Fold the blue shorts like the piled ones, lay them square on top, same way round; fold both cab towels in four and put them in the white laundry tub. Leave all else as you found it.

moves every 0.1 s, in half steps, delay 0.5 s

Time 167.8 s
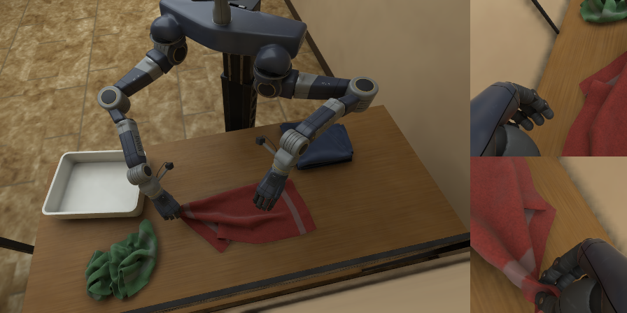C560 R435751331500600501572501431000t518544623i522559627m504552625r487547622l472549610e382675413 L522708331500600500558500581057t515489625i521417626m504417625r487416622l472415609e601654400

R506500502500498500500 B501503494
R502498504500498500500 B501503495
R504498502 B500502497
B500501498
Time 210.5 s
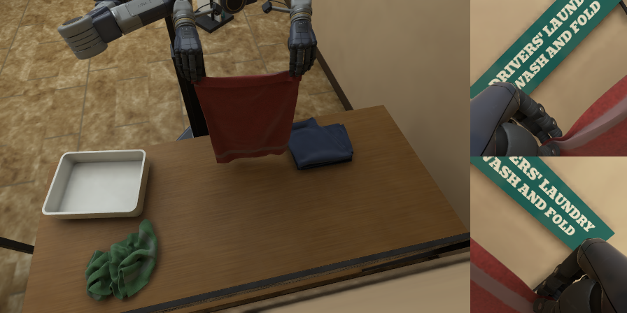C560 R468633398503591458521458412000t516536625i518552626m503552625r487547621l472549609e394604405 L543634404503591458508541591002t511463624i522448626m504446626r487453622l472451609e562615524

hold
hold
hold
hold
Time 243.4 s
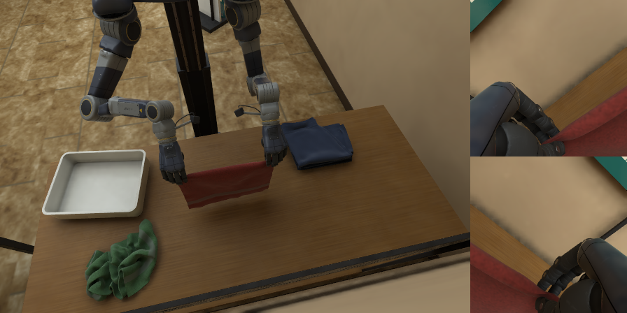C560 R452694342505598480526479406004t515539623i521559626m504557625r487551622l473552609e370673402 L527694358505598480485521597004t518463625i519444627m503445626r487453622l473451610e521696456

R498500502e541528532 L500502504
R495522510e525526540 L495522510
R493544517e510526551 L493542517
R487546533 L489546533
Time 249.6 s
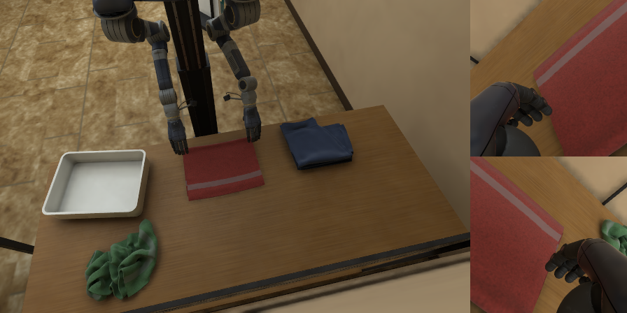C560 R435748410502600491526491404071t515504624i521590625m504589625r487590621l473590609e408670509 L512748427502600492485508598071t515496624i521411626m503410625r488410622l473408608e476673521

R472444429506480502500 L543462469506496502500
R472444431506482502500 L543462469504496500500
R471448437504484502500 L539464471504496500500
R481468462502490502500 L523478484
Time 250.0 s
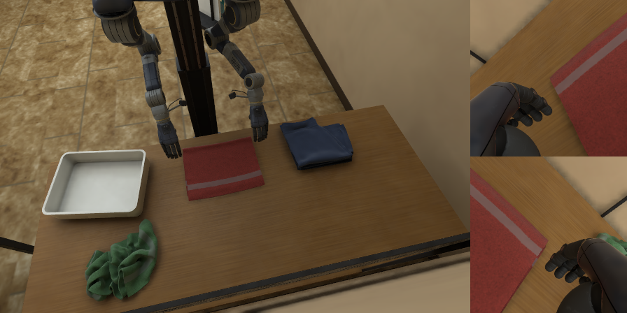C560 R429736397501600495537495407071t515504624i521590625m504589625r488590621l473590609e397680500 L519738421501600495482505598071t515496624i521411626m503410625r488410622l473408608e474679515

R493490489502496500500 L506492495
hold
hold
hold
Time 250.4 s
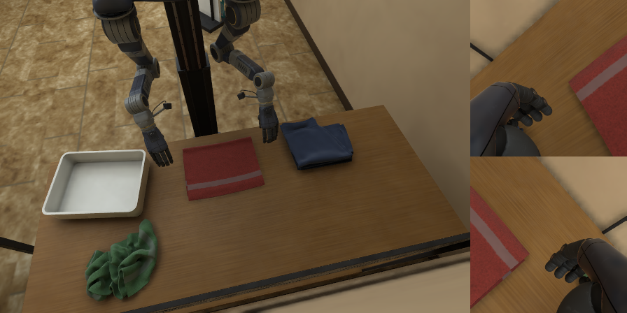C560 R422723381501600499550499414071t515504624i521590625m504589625r488590621l473590609e397693479 L529730414500600499480501598071t515496624i521411626m503410625r488410622l473408608e480688504

hold
B500499502
B499496508
B497491517
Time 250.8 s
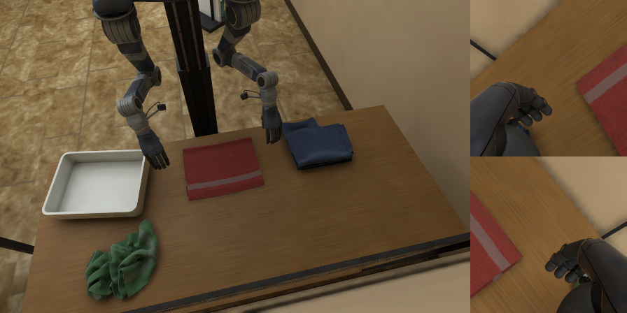C560 R421721378500600500553500415071t515504624i521590625m504589625r488590621l473590609e399696470 L531728412500600500479500598071t515496624i521411626m503410625r488410622l473408608e483691499

L498498504 B494485527
B493481536
B492477543
B491472550
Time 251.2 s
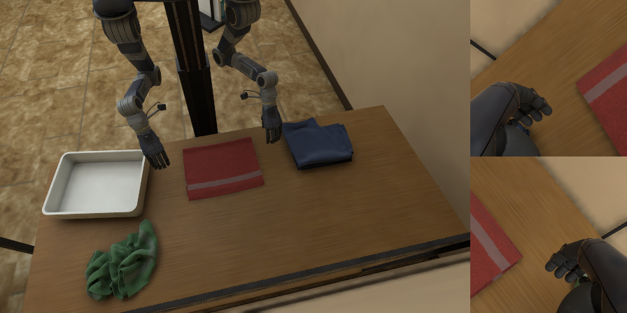C560 R421721378500600500554500416071t515504624i521590625m504589625r488590621l473590609e398696470 L531728413500600500478500598071t515496624i521411626m503410625r488410622l473408608e483691500

B490469558
B489466564
B489463569
B488460573
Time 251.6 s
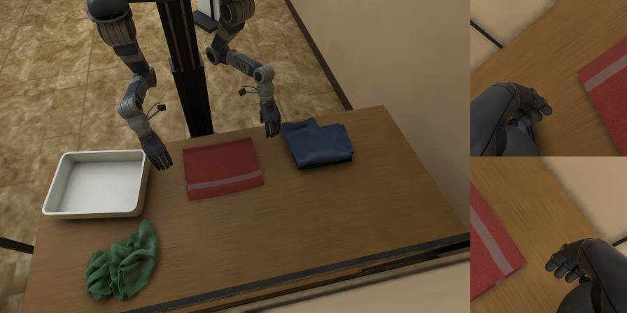C560 R423720377500600500561500421071t515504624i521590625m504589625r488590621l473590609e393696467 L530728422500600500469500595071t515496624i521411626m503410625r488410622l473408608e475691503

B488459576
B487458577
B487458578
B487458579
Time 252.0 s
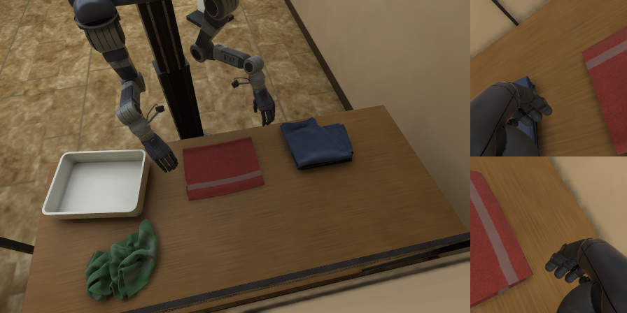C560 R427721375500600500573500432071t515504624i521590625m504589625r488590621l473590609e382696459 L525728436500600500455500589071t515496624i521411626m503410625r488410622l473408608e456691508

B488458578
B488459575
B488461572
B488463568
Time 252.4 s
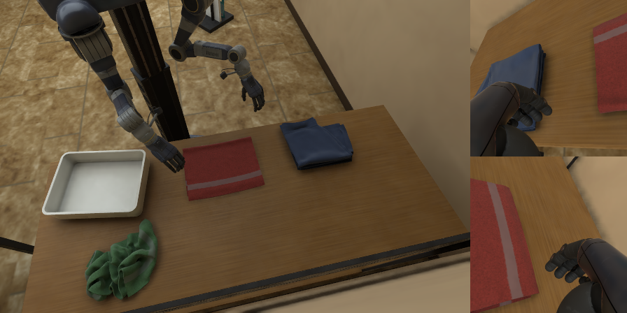C560 R434721374500600500588500453071t515504624i521590625m504589625r488590621l473590609e370696444 L512728458500600500433500574071t515496624i521411626m503410625r488410622l473408608e431691510

B489466563
B491470556
B492474549
B492478542
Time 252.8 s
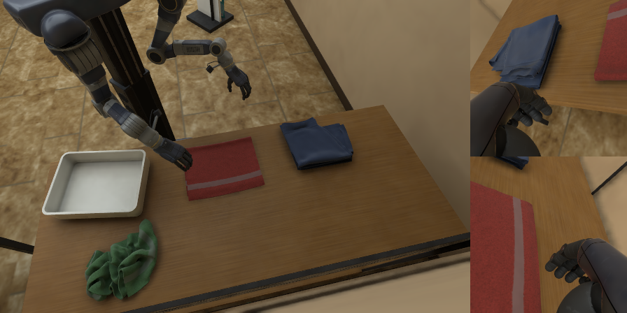C560 R439721374500600500596500473071t515504624i521590625m504589625r488590621l473590609e361696427 L498728473500600500419501558071t515496624i521411626m503410625r488410622l473408608e404691506

B493482534
B495486526
B497491517
hold
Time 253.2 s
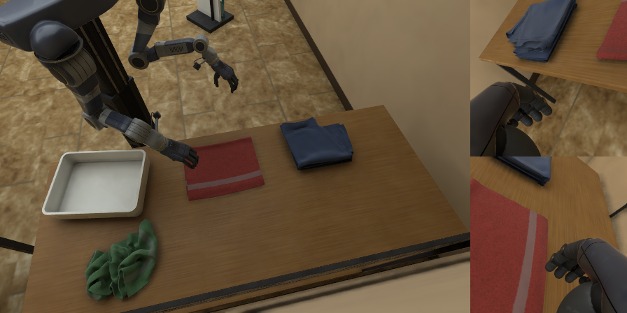C560 R445721375500600500600500494071t515504624i521590625m504589625r488590621l473590609e357696412 L481728485501600500408501539071t515496624i521411626m503410625r488410622l473408608e384691497

hold
hold
hold
hold
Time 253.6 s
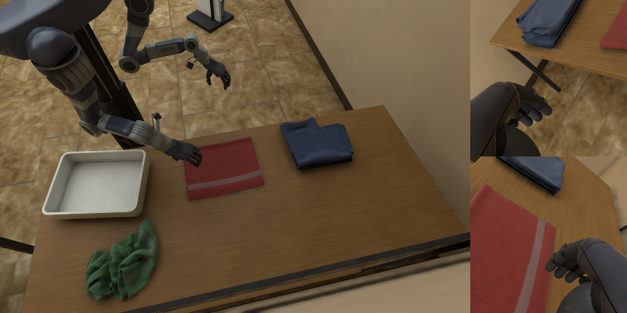C560 R447721376500600500600500504071t515504624i521590625m504589625r488590621l473590609e356696403 L472728489501600500405501530071t515496624i521411626m503410625r488410622l473408608e374691491

hold
hold
hold
hold
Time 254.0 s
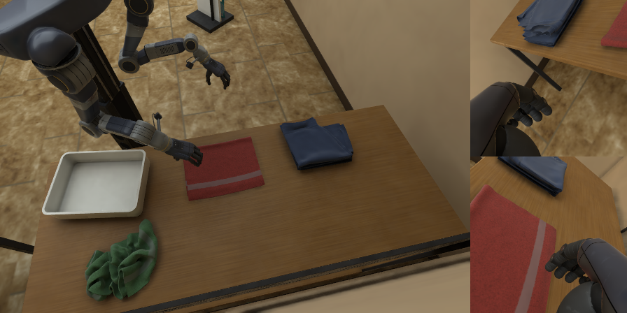C560 R448721376500600500600500505071t515504624i521590625m504589625r488590621l473590609e356696402 L472728489500600500404500530071t515496624i521411626m503410625r488410622l473408608e373691490

R516510497500494500500t500501500i500499500m500499500r500499500l500501500 L505504468500498500500t500497500r500501500l500501500
R533522493500488500500 L508510434500496500500t500493500i500502500m501502500
R539526489500488500500 L511510421500496500500t500497500i501500500m501501500
R537526487500488500500 L511510421500496500500t500502500i500501500m500501500l500501501
R537524489500486500500 L511510423500496500500
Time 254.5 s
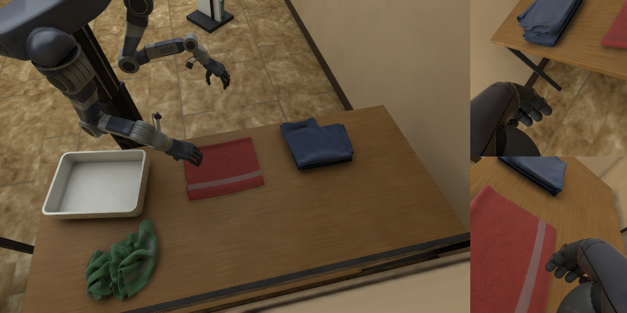C560 R448721376500600500600500505071t515504624i521590625m504589625r488590621l473590609e356696402 L472728489500600500405500530071t515496624i521411626m503410625r488410622l473408608e373691490

R537524491500486498500 L510510425
R537524493498488498500 L510510425500496498500l500499500
R537524493498488500500 L508510424
R535524491500488500500 L508510424498496500500
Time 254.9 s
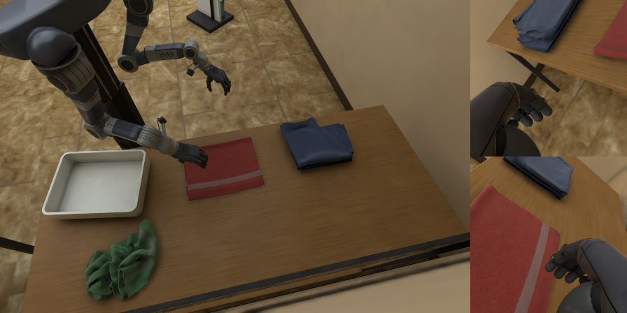C560 R452724375500600500599500510069t515504624i521589625m504589625r488590621l473591609e363698400 L473730480500600500404500528066t515492624i521411626m504411625r488410622l473409608e373691493

R535524489500488498500 L510510425
R537524491500486498500 L510510425500496500500
R537524491500488500500 L506512426500494500500
R531528495498490500500 L499524438498494500500
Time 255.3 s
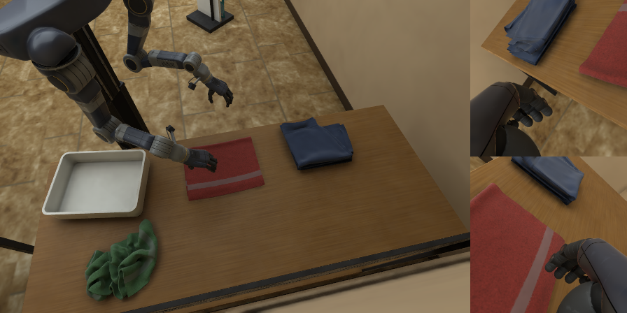C560 R462731372500600500598500521069t515504624i521589625m504589625r488590621l473591608e371699397 L477732460500600501403500525069t515495624i521412626m504411625r488410622l473410609e380694495

R524532496498490498500 L490534449498494500500
R520534498500490498500 L486538453498492500500
R520534498500490500500 L486540453498492500500
R522534498500490500500 L488540453500492500500
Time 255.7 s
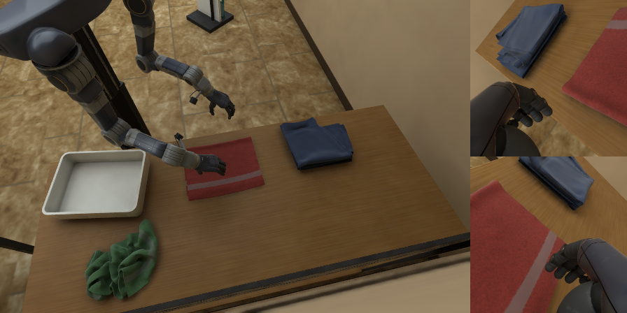C560 R471737370500600500595500532069t515504624i521589625m504589625r488590621l473591608e380699393 L479735443500600501402500522069t515495624i521412626m504411625r488411622l473409609e394698498

R524534496500490498500 L488540453500492500500
R522534496500490500500 L486540453498492500500
R520530498500490500500 L486538457498492500500
R510518501 L492522475
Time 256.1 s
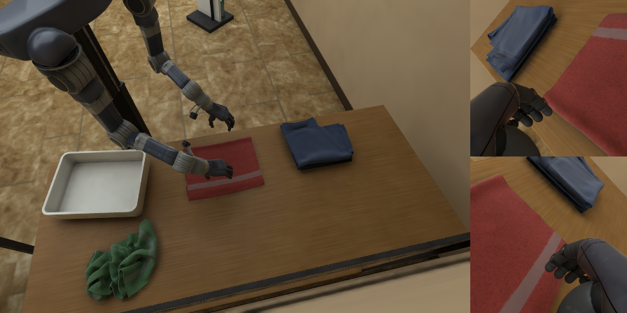C560 R477744369500600500592500539069t515504624i521589625m504589625r488590621l473591608e387698391 L478742430500600500401500517069t515495624i521412626m504411625r488411622l473409609e406699498

L497504494
R498498502
hold
hold
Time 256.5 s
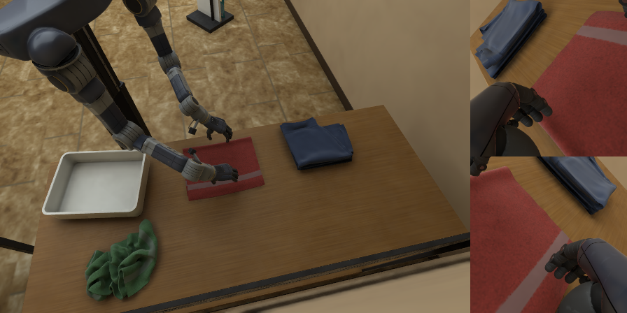C560 R483752368499600500589500546069t515504624i521589625m504589625r488590621l473591608e393697387 L475752419500600500401500511069t515495624i521412626m504411625r488411622l473409609e418698495

hold
R498512502 L500512500
R498524504 L498526500
R496528504 L498530502
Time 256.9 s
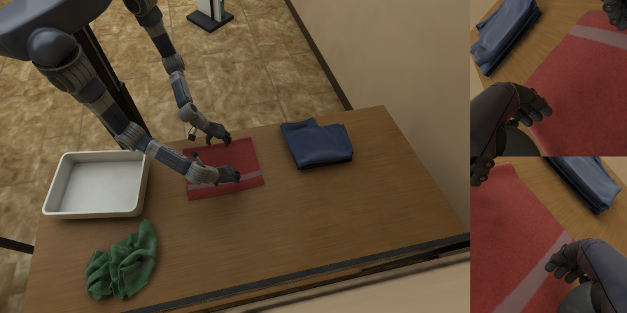C560 R484755367500600500587500549069t515504624i521589625m504589625r488590621l473591608e395696387 L474754415500600500400500508069t515495624i521412626m504411625r488411622l473409609e422698493

R496526504 L498526502
R498520502 L498518502500500500500
R500512502 L498512502
R500508500 L500510500
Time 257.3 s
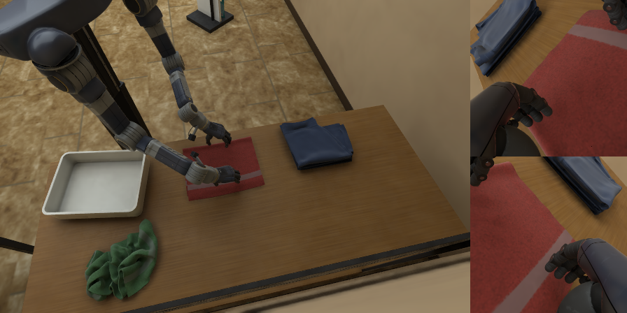C560 R484756367500600500587500549069t515504624i521589625m504589625r488590621l473591608e396696387 L474756415500600500400500508069t515495624i521412626m504411625r488411622l473409609e422698493

R498508502 L500508500
R498508502 L498508502
R498508502 L498508502
L498506502
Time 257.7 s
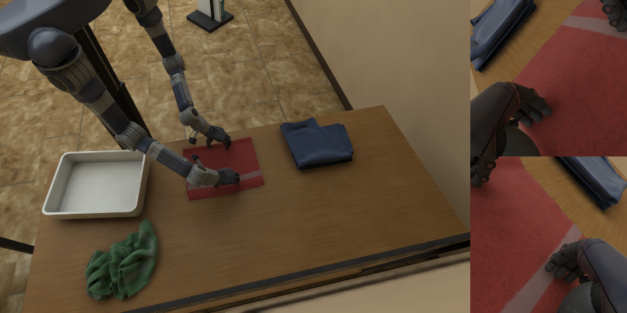C560 R484762368500600500587500549069t515504624i521589625m504589625r488590621l473591608e396696386 L474761416500600500400500509069t515495624i521412626m504411625r488411622l473409609e423698492

hold
hold
R498504502t500506500i500494500m500495500r500494500l500494501 L498506502t500494500i500504500m500505500r500504500l500505501
R498506502 Ll500505501
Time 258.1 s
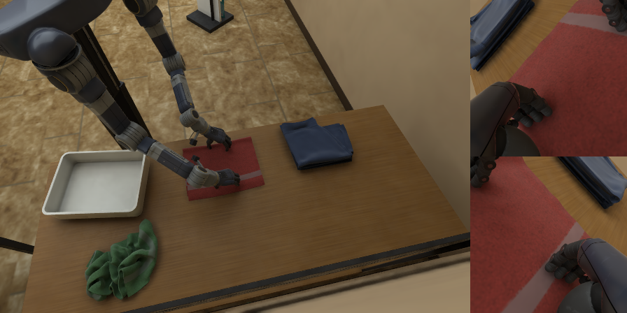C560 R484764368500600500587500549069t515504624i521589625m504589625r488590621l473591608e396696386 L474764415500600500400500509069t515495624i521412626m504411625r488411622l473409609e423697492

Rt500506500i500494500m500495500r500495500l500494500 Lm500505500r500504500l499503500
Rt500506500i500494500m500495500r500495500l500496500 Lt500495500i500504500m500505500r500504500l499498499
Rt500506500m500495500r500495500l500496500 Lt500495500i500504500m500505500r500505500l499497498
Rt500506500i500495500m500495500r500495500l500495500 Lt500495500i500504500m500505500l499495498
Rt500505500i500495500m500495500r500495500 Lt500495500i500505500m500505500r500505500l499492498
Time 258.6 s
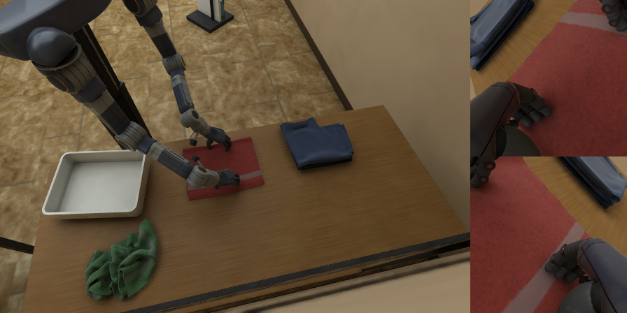C560 R484764368500600500588500548068t515505624i521588625m504588625r488588621l473589609e397696386 L474764415501600500400501509068t515495624i521412626m504412625r488411622l473411609e423697492

Rt500505500i500495500m500495500r500495500l500496500 Lt500495500m500505500r499505500
Rt500505500i500495500m500495500r500495500l500496500 Lt500495500i500505500r499505500
Rt500505500i500495500m500495500r500495500l500496500 Lt500495500i500505500m500505500r500505500
Rt500505500i500495500m500496500r500495500l500496500 Lt500495500i500505500r500506500
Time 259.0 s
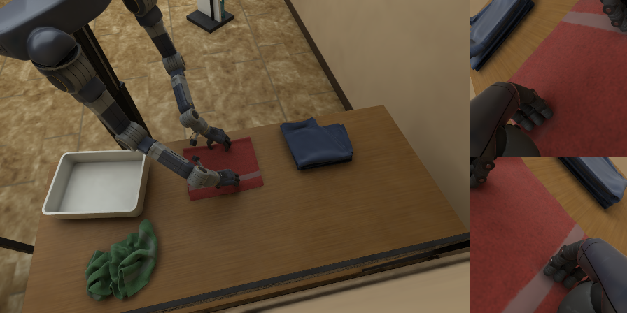C560 R485764368500600500588499548058t515509624i521583625m504583625r488582621l473583609e397696386 L475764415501600500400501509061t515491624i521415625m504416625r488416622l473417611e423697492

Rt500505500i500495500m500496500r500495500l500496500 Lt500495500i500505500m500505500r500506500
Rt500505500i500495500m500496500r500495500l500495500 Li500505500m500504500r500506500
Rt500505500i500495500m500496500r500495500l500496500 Lt500496500i500506500m500505500r500506500
Rt500505500i500495500m500496500r500495500l500495500 Lt500496500i500506500r500506500
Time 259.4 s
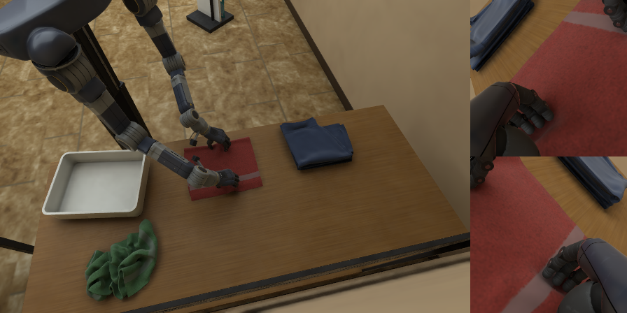C560 R485764368500600500587499548049t515513624i521578625m504577625r488575621l473577609e397696386 L475764415501600500400501509052t515488624i521419626m504421625r487422622l472410609e423697492

Rt500505500i499494500m500496500r500495500l500495500 Lt501500500i500506500m500505500r500506499
Rt500505500i499494500m500496500r500495500l500495500 Li500506499m500505500r500506499
Rt500506500i499493499m500496500r500495500l500495500 Lt500501500i500507499r500506500
Rt500506500i500493499m500496500r500495500l499495500 Li500506500m500505500r500505500
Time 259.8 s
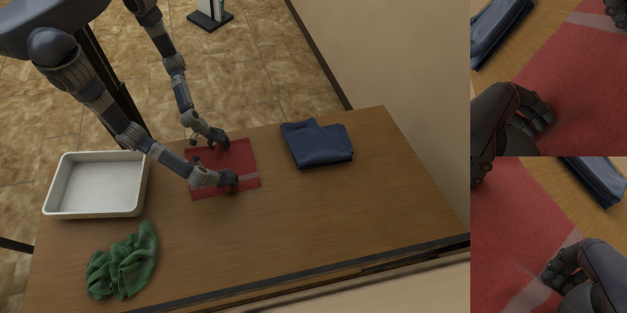C560 R485764368500600500587500549042t515517624i521574625m504573625r488569621l473571609e397696386 L475764415501600500400501509045t515485624i521423626m504425625r487429622l472410609e423697492

Rt500506500i500493500m500496501r500495500l499495500 Lm500505500r500505500
Rt500507500m500496500r500495500l500495500 Li500506500m500505500r500506500
Rt500507500i500494500m500495500r500494500l500494500 Li499507499m500505500r500506500
Rt501507500i500492499m500494500r500494500l500494500 Li499507499m500505500r500506500
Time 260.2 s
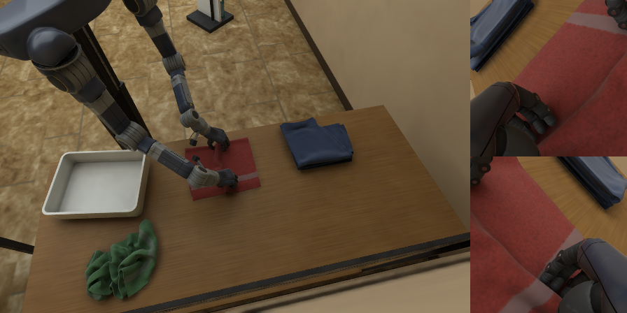C560 R485764368500600501587500549034t515520624i521570626m504569625r488563622l473565609e397696386 L475764415501600499400501509040t515484624i521428626m504430625r487436622l472410609e424697492

Rt501508499i499491499r500494499l500494500 Li499507500m500505500r500506499
Rt500509499i499491499m500494500r500493499l500494500 Lm500505500r500506499
Rt500504499i499492499m500494499 Li500507500m500506500r500506500
Ri500492499m500494499 Li500508499m500506499r500504500
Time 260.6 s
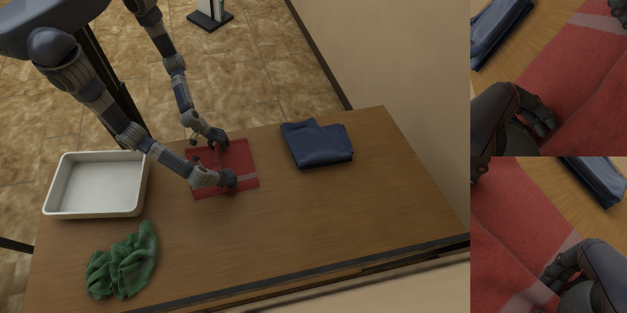C560 R485764368500600501587500549025t514525625i521565626m504564626r488558622l472559609e397696386 L475764415501600499400501509035t514484624i522433626m504434625r487442622l472410609e424697492

Ri500497499m500494499 Li500509499m500506499
Rm500494500 Li500508499m500506500
Rm500494500 Li500508498m500505500
Rt500510498i499493498m500498498l500501500 Li500507498m500506500
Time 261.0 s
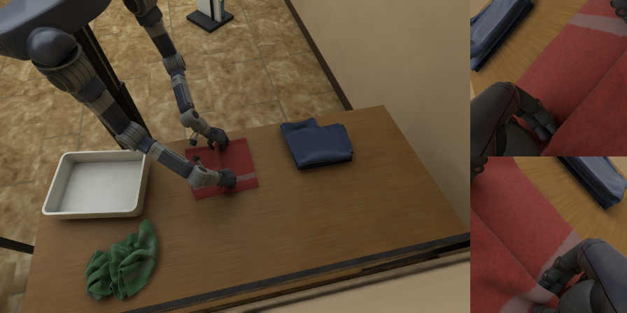C560 R485764368500600501587499549016t515528625i521559626m504560626r487552622l472552610e397696386 L475764415501600499400501509031t514485624i521439626m504439626r487448622l472410609e424697492

R494500496t501520494i499487496m500495496 L494500505m500507499
R494490496t503529490i499483494m500493496 L494490505m500506499
R496482498t503528489i499483493m500492496 L496484506t501487499i499505498m500502498e503500506
R496476500t503528489l500499500 L498478504t502476496i498509496m500503497l501501500
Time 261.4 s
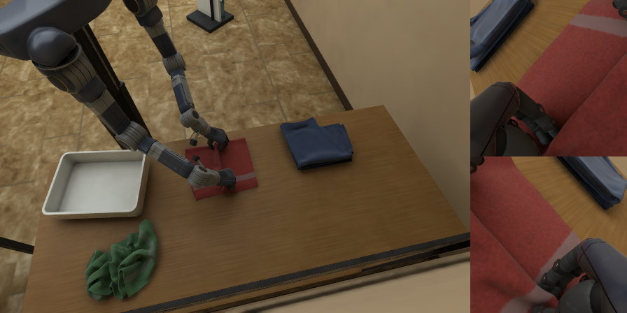C560 R485764369500600501587499549012t515529625i521556626m504556626r487548622l472549609e397696386 L475764415501600499400501509024t514485624i521446627m504445626r487453622l472410609e424697492

R498464502i496484493 L500464502t502469492i498513494m500505497
R500450502m500492496 L498450502i498513494m500506497l500501500
R498444502t502528489 L498444502t503476493m501507498l500502501
R498446500 L498446502t503476492m501508497
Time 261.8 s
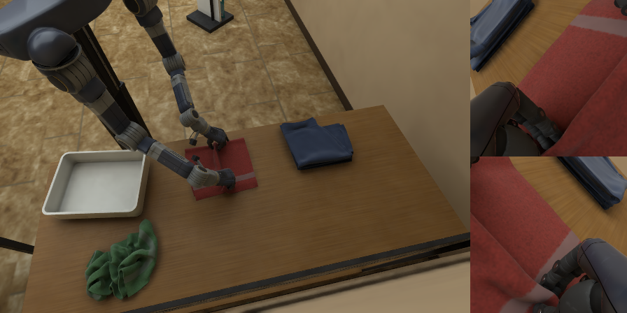C560 R484763368500600500587500549007t515532624i522553626m504554625r487548622l472550609e396696386 L474763415500600500400500509018t515485624i522452625m504452626r487453622l472410609e423698492

R498464500 L498464502t503474492
R500486500 L500486502t502473492l500499500
hold
Lt502473491
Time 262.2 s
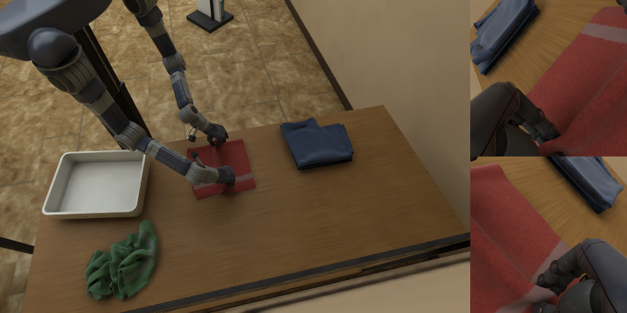C560 R484755368500600500587500548005t516533624i526552626m504554625r487548622l472549609e395697387 L474755415500600500400500509006t515474624i520454624m504452624r487453622l473411609e423698493

R498498502
R498490502 L498492502
R498468502500500498500 L498468500500500498500
R498448500500500496500 L498448502
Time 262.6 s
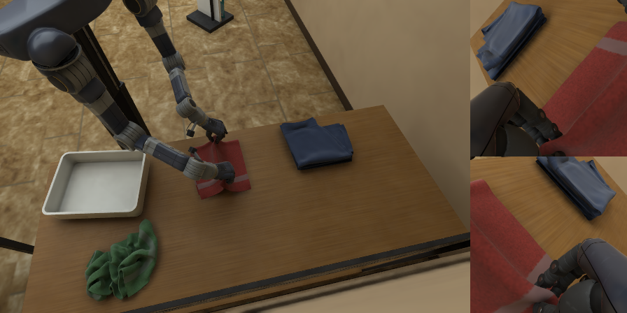C560 R484747368500600500587500548005t516533624i526552626m503554625r487548622l472549609e395697387 L474747416500600500400500508005t515474624i522454624m503453625r487453622l472412610e423698494

R498440500 L498440502500500496500
R498438500502500498500 L498440502500500496500
R498438500502500496500 L498440502500500496500
R498440500502500496500 L498440502
